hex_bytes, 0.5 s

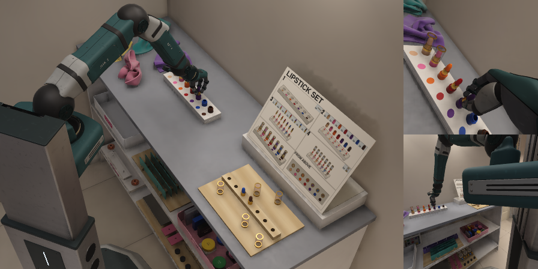R 5 1331 1569, 2 100 3, 65 -3 76, 6, tips 15 37 124, 24 58 125, 6 58 125. Base. Camera 1401, 1 71 70, 100 -1 0

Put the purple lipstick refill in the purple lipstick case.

8017F68B17F07FA804FFF7FB8137F8800800800800800800800800800
